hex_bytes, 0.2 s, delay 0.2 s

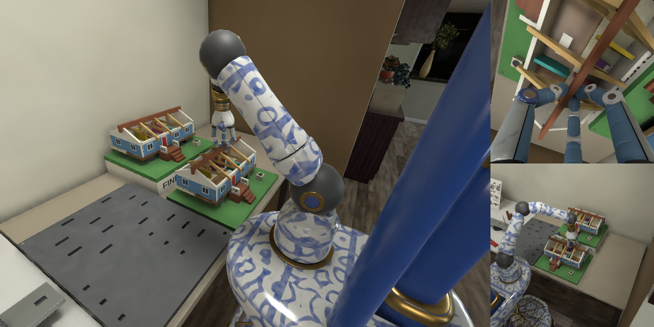R -60 402 808, 5 100 -2, -87 5 48, 9, tips 0 -15 146, 8 8 144, -7 8 146. Base. Camera 558, 3 51 86, 100 -7 0

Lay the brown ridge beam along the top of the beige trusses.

7FA80675F800800800ED98007F27F58008008007F87FF7F3800800800
